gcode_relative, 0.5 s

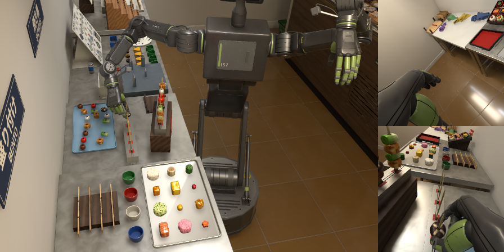R 196 -490 110, 0 41 -91, 100 0 0, 17, tips 15 24 124, 15 69 126, 6 44 69, -10 41 61, -21 40 55. L 481 289 553, 0 0 -100, -100 0 0, 96, tips 15 12 123, 21 -106 124, 4 -106 125, -13 -107 122, -28 -104 102. Base. Camera 1566 -160 1161, -78 -2 -63, -5 100 3

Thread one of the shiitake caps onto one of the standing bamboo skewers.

T1 G91 G1 X-0.2 Y0.2 Z-36.1 A0.0 B0.0 C0.0 S2.1
T2 G91 G1 X0.2 Y-0.4 Z0.0
